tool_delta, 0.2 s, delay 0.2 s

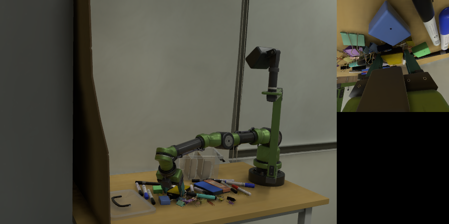R 45 519 1413, 22 82 53, -92 0 39, 62. Camera 545, 1 13 99, 100 -4 0

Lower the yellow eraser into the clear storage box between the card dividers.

R500500500500500500487
